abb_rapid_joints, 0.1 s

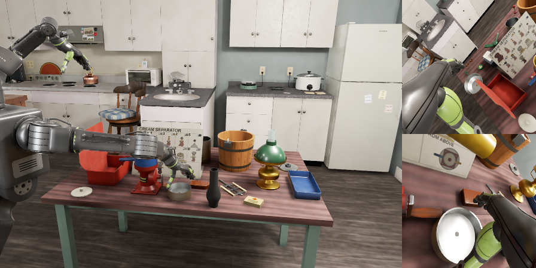R joints 77 53 -102 74 53 -39 60, 621 -391 72, 0 1 -100, 97 -26 0, 96, tips 15 -26 114, 21 121 115, 4 122 116, -12 122 112, -28 116 93. L joints 131 23 -75 80 90 -106 58, 484 80 612, 0 0 -100, -100 0 0, 96, tips 15 29 113, 21 -122 114, 4 -122 115, -13 -123 111, -29 -119 91. Torso joints 428. Base. Camera -537 -1082 748, 86 42 -30, 44 -90 1
T_ROB_R: MoveAbsJ [76.9,53.3,-102.2,74.3,52.9,-39.3,59.8], vmax, fine, tool0;
T_ROB_R: g_MoveTo 96.0;
T_ROB_R: Set_thumb [14.7,-26.3,114.4];
T_ROB_R: Set_index [21.2,120.6,114.6];
T_ROB_R: Set_middle [4.3,121.9,116.2];
T_ROB_R: Set_ring [-12.3,121.8,112.2];
T_ROB_R: Set_little [-27.8,115.9,93.4];
T_ROB_L: MoveAbsJ [130.8,22.8,-75.5,80.5,89.6,-105.8,57.9], vmax, fine, tool0;
T_ROB_L: g_MoveTo 96.0;
T_ROB_L: Set_thumb [15.1,28.6,113.3];
T_ROB_L: Set_index [20.7,-121.6,114.1];
T_ROB_L: Set_middle [4.3,-122.1,114.9];
T_ROB_L: Set_ring [-12.5,-122.8,111.3];
T_ROB_L: Set_little [-28.8,-118.7,90.6];
Set_torso [428.5];
Set_base [0.0,0.0,0.0];

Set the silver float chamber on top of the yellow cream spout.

T_ROB_R: MoveAbsJ [76.2,53.0,-102.1,73.8,52.5,-38.8,60.1], vmax, fine, tool0;
T_ROB_R: Set_thumb [15.0,-27.7,113.5];
T_ROB_R: Set_index [21.4,121.1,114.4];
T_ROB_R: Set_middle [4.3,121.8,116.3];
T_ROB_R: Set_ring [-12.2,122.0,112.1];
T_ROB_R: Set_little [-28.2,118.1,91.0];
T_ROB_L: Set_thumb [15.5,28.8,113.1];
T_ROB_L: Set_middle [4.3,-122.0,114.9];
T_ROB_L: Set_ring [-12.9,-122.6,111.9];
T_ROB_L: Set_little [-28.5,-118.7,91.4];
Set_base [0.0,0.1,0.0];
